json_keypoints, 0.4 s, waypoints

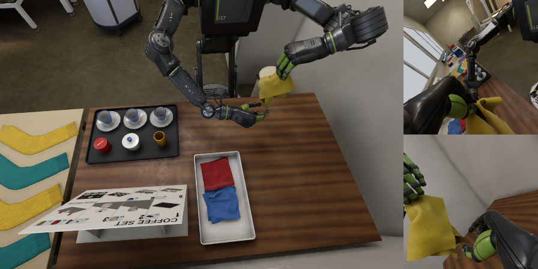R 545 67 189, -43 88 -18, 88 46 13, 18, tips 15 23 124, 15 70 126, 6 43 74, -10 40 66, -21 39 59. L 507 90 352, -4 -20 -98, 13 97 -20, 0, tips 14 -38 125, 20 -50 125, 4 -47 126, -12 -47 121, -28 -49 109. Base. Camera 944 -220 802, -44 5 -90, 9 100 1
{"right": {"points": [596.7, -39.1, 211.0, 528.0, 58.2, 186.7, 561.6, 75.7, 191.8], "thumb": [15.0, 23.4, 124.4], "index": [15.3, 69.7, 125.7], "middle": [6.4, 43.4, 74.4], "ring": [-9.7, 40.2, 65.9], "little": [-21.3, 38.9, 59.5]}, "left": {"points": [511.6, 113.6, 469.1, 508.2, 99.8, 349.5, 505.6, 80.3, 353.5], "thumb": [13.7, -37.6, 125.3], "index": [19.6, -49.9, 125.4], "middle": [3.8, -47.3, 125.7], "ring": [-12.4, -46.8, 121.4], "little": [-27.8, -49.1, 108.7]}, "base": [0.0, 0.0, 0.000]}

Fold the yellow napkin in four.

{"right": {"points": [588.6, -23.0, 207.2, 519.6, 74.2, 183.6, 553.0, 91.7, 188.9], "thumb": [14.9, 23.6, 124.4], "index": [15.1, 69.9, 125.6], "middle": [6.3, 43.5, 74.5], "ring": [-9.8, 40.3, 66.6], "little": [-20.9, 38.8, 58.9]}, "left": {"points": [511.7, 113.7, 469.0, 508.3, 99.9, 349.5, 505.7, 80.5, 353.4], "thumb": [17.6, -62.1, 115.7], "index": [19.4, -36.7, 120.3], "middle": [4.7, -41.7, 122.7]}, "base": [0.2, -0.2, 0.000]}
